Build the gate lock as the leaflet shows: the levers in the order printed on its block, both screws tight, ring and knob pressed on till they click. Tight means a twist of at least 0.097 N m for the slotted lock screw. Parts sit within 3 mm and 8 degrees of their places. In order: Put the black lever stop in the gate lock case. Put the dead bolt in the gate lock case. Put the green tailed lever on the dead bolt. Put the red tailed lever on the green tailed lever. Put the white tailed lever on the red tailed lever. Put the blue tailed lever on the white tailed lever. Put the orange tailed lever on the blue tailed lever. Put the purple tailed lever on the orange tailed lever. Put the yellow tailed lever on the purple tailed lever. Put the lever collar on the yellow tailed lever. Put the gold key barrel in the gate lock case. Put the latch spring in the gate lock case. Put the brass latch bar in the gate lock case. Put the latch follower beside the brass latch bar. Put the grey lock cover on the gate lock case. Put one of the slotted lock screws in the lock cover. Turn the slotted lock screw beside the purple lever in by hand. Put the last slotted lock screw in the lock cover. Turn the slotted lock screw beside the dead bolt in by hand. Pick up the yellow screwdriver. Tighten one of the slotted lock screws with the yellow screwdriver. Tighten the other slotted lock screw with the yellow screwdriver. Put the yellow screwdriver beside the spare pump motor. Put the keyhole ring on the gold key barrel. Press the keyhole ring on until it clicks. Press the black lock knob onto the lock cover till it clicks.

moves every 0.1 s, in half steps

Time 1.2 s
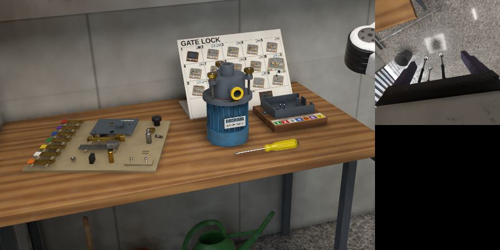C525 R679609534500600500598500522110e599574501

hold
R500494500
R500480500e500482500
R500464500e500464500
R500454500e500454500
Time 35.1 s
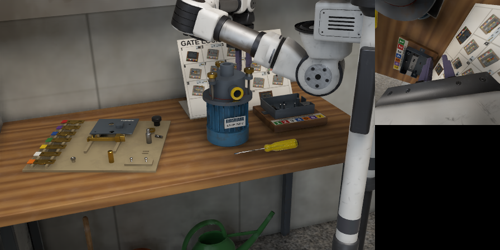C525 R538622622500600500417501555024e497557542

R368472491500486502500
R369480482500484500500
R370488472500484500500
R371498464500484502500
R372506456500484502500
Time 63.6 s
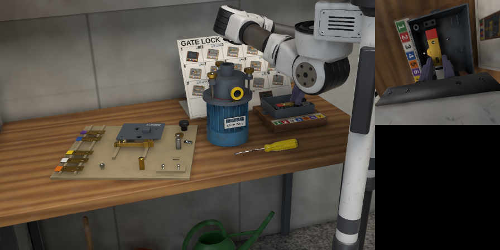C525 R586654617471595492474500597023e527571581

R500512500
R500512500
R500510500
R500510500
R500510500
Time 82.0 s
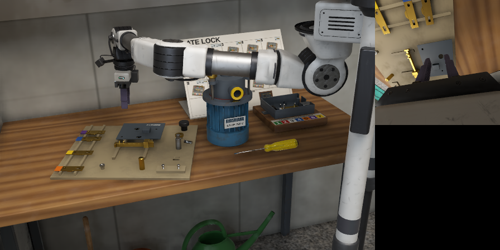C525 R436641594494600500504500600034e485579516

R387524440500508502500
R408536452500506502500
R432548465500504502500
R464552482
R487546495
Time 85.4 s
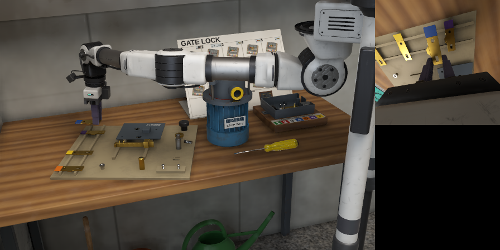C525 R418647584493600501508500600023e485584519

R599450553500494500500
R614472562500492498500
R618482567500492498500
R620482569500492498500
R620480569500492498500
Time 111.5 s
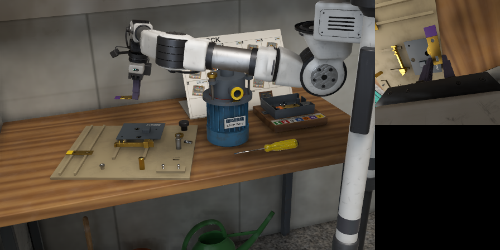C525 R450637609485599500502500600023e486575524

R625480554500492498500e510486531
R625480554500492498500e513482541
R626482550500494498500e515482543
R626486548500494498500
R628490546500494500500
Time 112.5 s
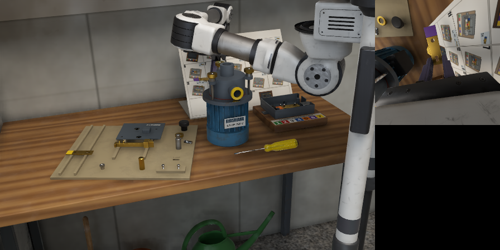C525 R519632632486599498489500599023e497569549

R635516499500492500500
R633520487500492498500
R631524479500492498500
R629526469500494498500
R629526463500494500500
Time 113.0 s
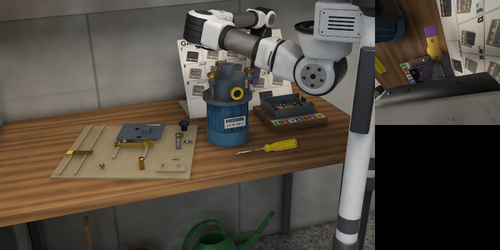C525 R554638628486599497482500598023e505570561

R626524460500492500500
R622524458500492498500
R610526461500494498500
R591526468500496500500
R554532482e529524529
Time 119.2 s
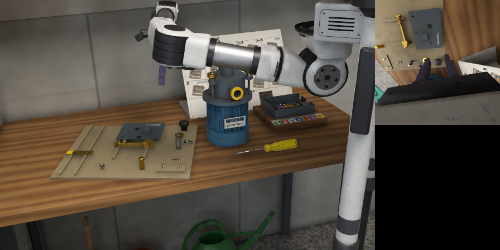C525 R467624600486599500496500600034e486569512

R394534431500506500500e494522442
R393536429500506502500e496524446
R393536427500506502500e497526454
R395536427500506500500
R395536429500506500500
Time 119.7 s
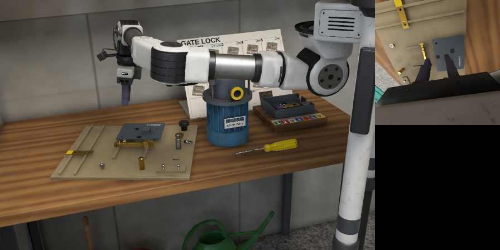C525 R439634580486599501502500600034e485576499

R395536429500506502500
R393536429500506502500
R393536429500506502500
R396536433500506502500
R415546445498504500500
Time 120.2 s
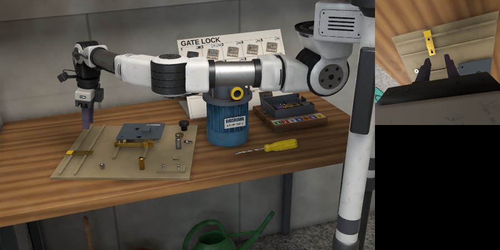C525 R411644561486599502507499600034e484583497

R439554462498504500500
R468554481500502502500
R487546495
R500526502
R502508504
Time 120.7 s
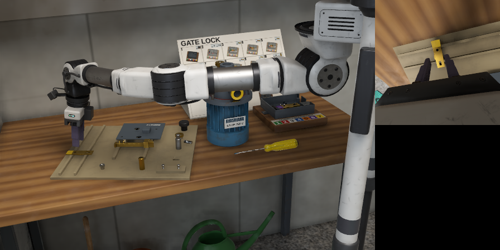C525 R405655558486599502509500600034e484590501

hold
R500500500
hold
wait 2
R488516501
R476530503
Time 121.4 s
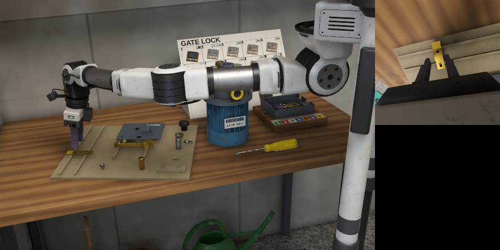C525 R404657558486599501509500600034e484590502

R474536505
R478530504
R488524503
R496520500
R498512500
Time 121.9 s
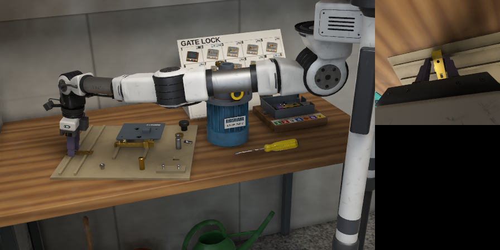C525 R400664558486599501509500600034e484595510

hold
R500500500500500500466
R500500500
hold
hold
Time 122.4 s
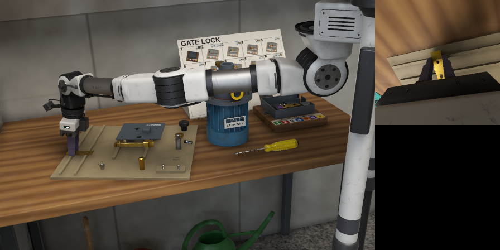C525 R400664559486599501509500600024e484595511

hold
hold
R500482500
R500460500
R502430502
R511412507
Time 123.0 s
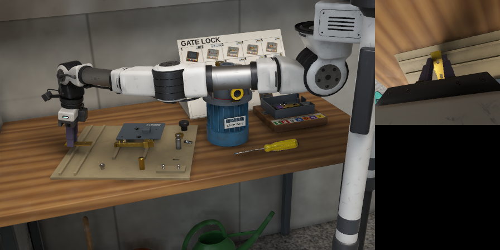C525 R400654559486599501509500600024e484591509

R540416530500498500500
R574434554500494500500
R599456573500494498500
R608470581500494498500
R610476582500494498500
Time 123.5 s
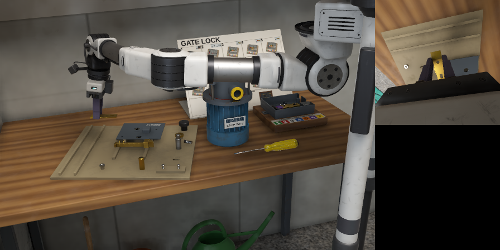C525 R422640576485599500504500600024e484581503

R610478584500494498500e502486516
R610478584500494498500e501490528
R610480584500492498500
R612480584500492498500
R612482586500494500500
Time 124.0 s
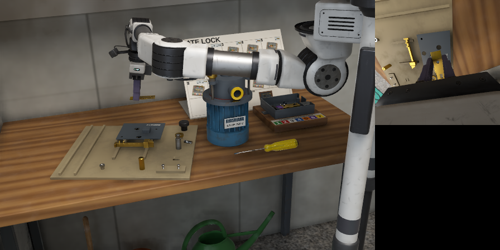C525 R452634598486599499497500600024e485576510

R612484584500494500500
R612488582502494498500
R613490578502494498500
R615492574500494500500
R621494571500494500500
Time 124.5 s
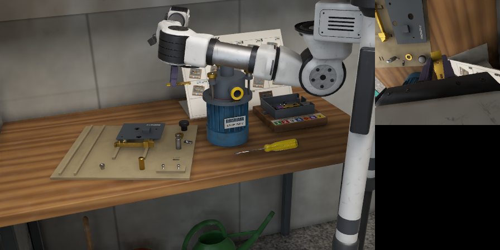C525 R482631619485599499491500600024e488573528

R624498565500494498500
R627504554500494498500e526504572
R630508544500494500500e528506567
R633512533500494500500e527508557
R635516519500494498500
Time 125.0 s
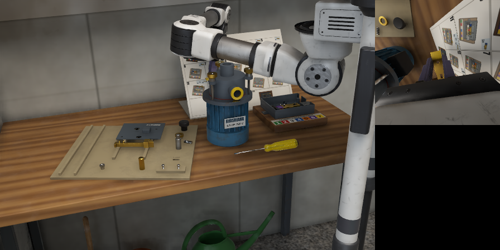C525 R517633632486599498485500599024e495573547

R637520503500492498500
R636524489500492500500
R632526473500494500500
R629528461500494498500
R625528450500494498500
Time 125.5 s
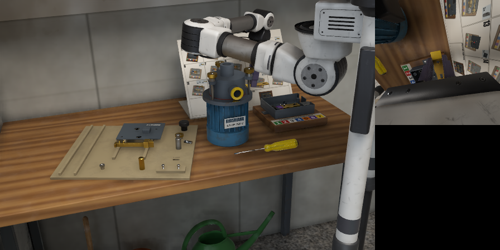C525 R553639626486599497479500598024e502575558

R621528444500494498500
R608528444500494498500
R589528452500494498500e526518531
R553534470e519522522
R521538488e505524509
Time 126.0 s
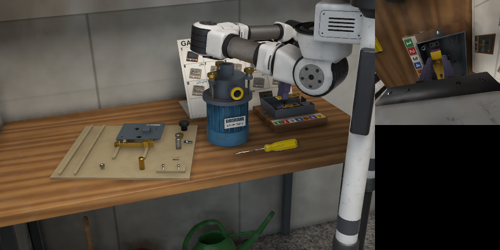C525 R575648615486599497475500597024e509579567

R504526498
R500510500500500500500
hold
hold
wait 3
R500502500
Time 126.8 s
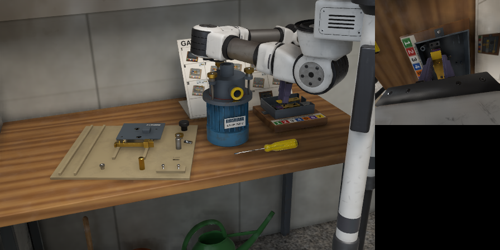C525 R575650614486599496475500597024e509581567

R500506500
R500510500500500502500
R500512500
R500510500
R500510500
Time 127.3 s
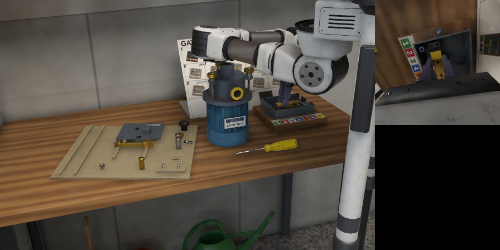C525 R575653614486599496475500597024e509582568

R500510500
R500510500
R500508500
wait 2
R500502500500500500510
R500502500500500500505
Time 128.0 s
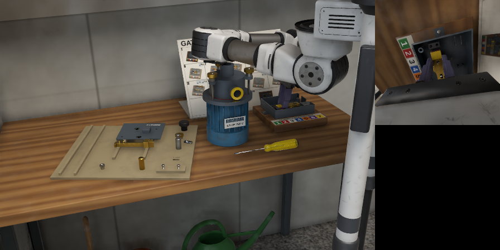C525 R575654614486599496475500597024e509583568

hold
hold
hold
hold
hold
hold
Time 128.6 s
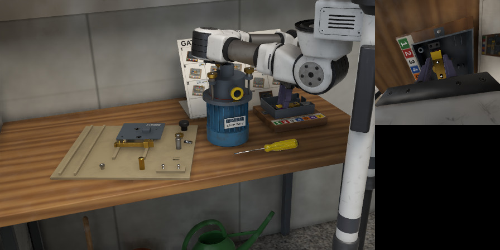C525 R575655614486599496475500597029e509583568

R500478500
R498452500500500500497
R488428503
R475416509
R442416519500502498500
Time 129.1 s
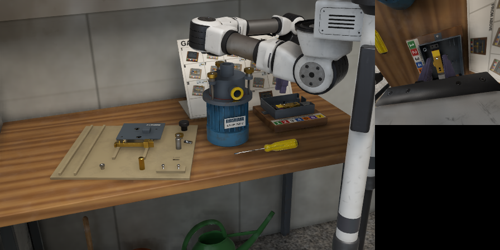C525 R571639616486599497475500597026e508576565

R413420528
R395428530500502498500e464476446
R388434529502502498500e468482447
R382442523e470484447
R377446518500502498500
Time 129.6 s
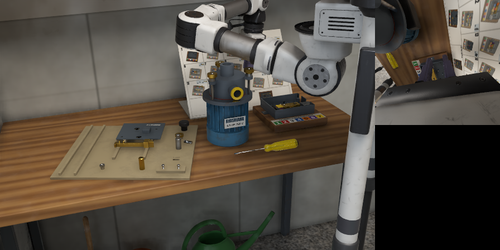C525 R542621623488599497477500597026e499569551

R374458506500502498500
R371468496502502498500
R371480482
R374490468500500498500
R376502453500502498500
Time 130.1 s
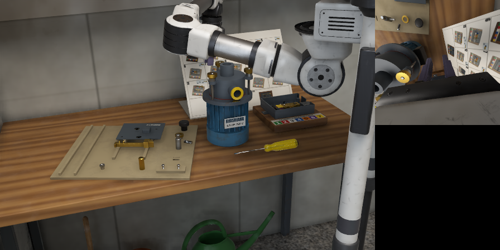C525 R507614618492600498478500598026e491568535

R381510443
R388520432502502498500
R395526423
R402530414500502498500
R408534412500502498500
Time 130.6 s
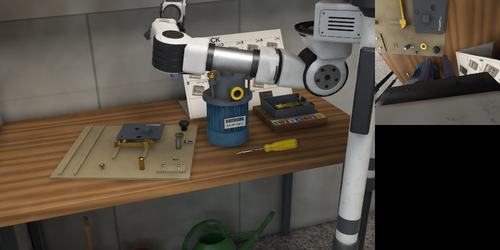C525 R479621598494600499480500598026e485573512

R411538407e494532414
R415538405500500498500
R417538403500502498500
R418538400500502498500
R420540400500502498500
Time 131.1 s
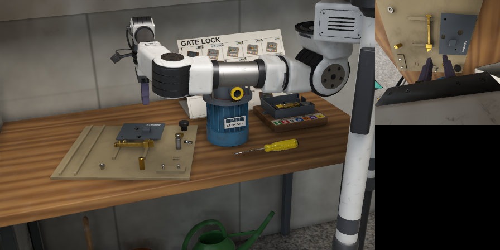C525 R456631571496600499482500598026e485580489

R420540400500500498500
R418538400500500498500
R417538403500502498500
R417538403500502498500
R421540406500502498500
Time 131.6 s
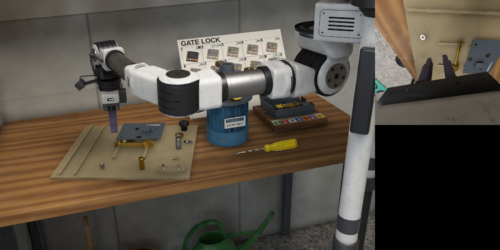C525 R435642545499600500483500599026e489586474

R435548423
R454556445500500498500
R475556471e504536498
R491548491
R500528502
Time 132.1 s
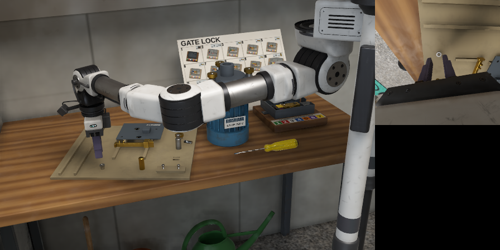C525 R426655535501600500483500599026e490593472

hold
R500500502
hold
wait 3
R502516502
R502532504
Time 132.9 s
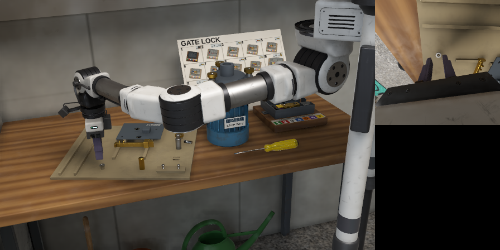C525 R427656535500600500483500599026e490594472

R502536504
R502528502
R502522502
R500518500
R500510500
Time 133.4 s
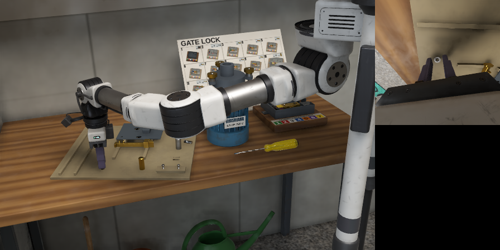C525 R427664536500600500483500599026e491598473

hold
R500500500500500500474
hold
hold
hold
hold
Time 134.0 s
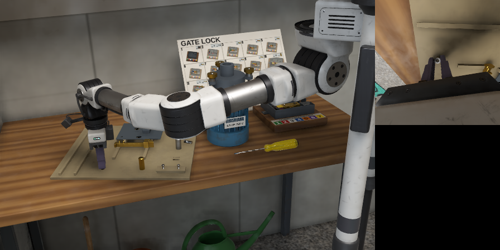C525 R427664536500600500483500599016e491598473

hold
hold
hold
R500482500
R500458500
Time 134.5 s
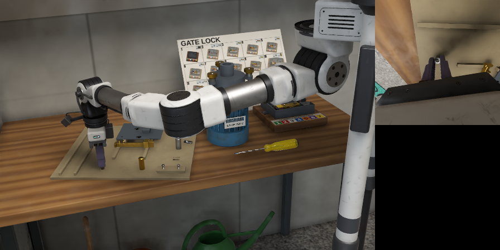C525 R427662536500600500483500599014e491597473

R502428502
R507412511
R529420547500502500500
R552440585500504500500
R564462608
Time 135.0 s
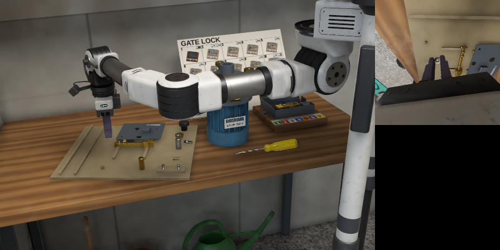C525 R434643548499600500485500599014e489588475

R567474615500504500500
R567478617
R569480617502504498500e484498572
R569480617
R571480617500504500500
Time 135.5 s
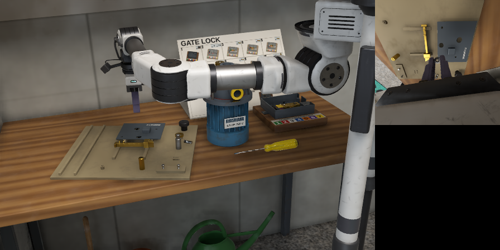C525 R453637580500600500488500599014e485585493

R573478615
R577480612500504500500
R582482607
R588486605502504500500
R593486598502504500500
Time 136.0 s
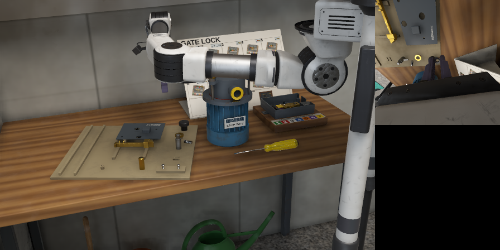C525 R475632609500600500491500600014e485581518

R599488592500504500500e518500587
R608492583500504500500
R615498574
R622500561502504500500
R628506548
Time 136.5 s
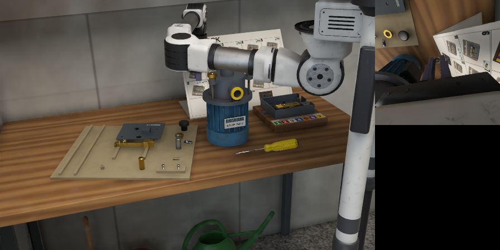C525 R505631629499600500494500600014e491581539

R632512531500504498500
R635516517500504498500
R635520501500504498500
R633524487500504500500
R630526473
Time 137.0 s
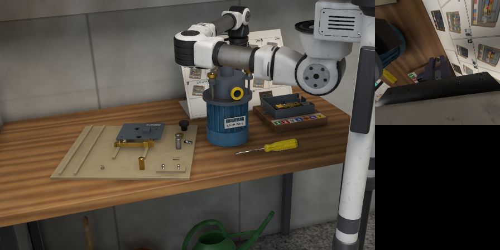C525 R541636630499600500498500600014e497582551

R629528463500504498500
R625530452e519520530
R619530444500504498500e522524532
R604530444
R585530450
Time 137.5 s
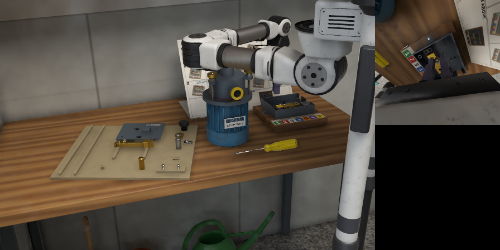C525 R572644617499600500500500600014e502586559

R551536468
R521538488
R502526500
R500510500500502500500
R500500500
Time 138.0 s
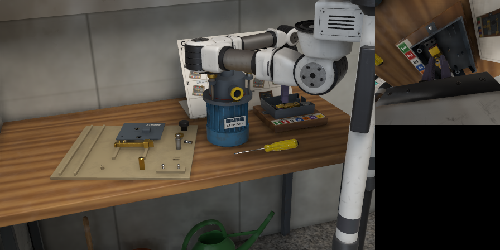C525 R577650614500600500501500600014e504589562

hold
hold
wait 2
Re500482502
Re502446502
Re506424503
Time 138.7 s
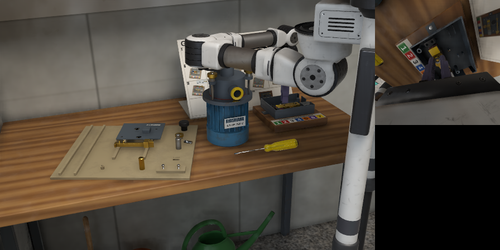C525 R576651615500600500501500600014e504584562

Re513418505
Re519414504
Re525416503
Re526420501
Re532424502
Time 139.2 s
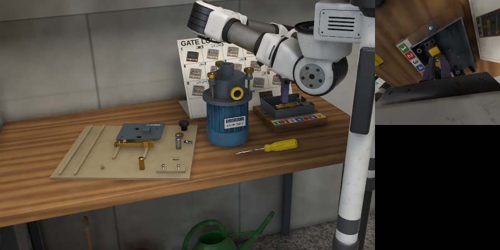C525 R576650615499600500501500600014e509562563

R500500500e536426502
Re540430502
Re542434501
Re530456501
hold
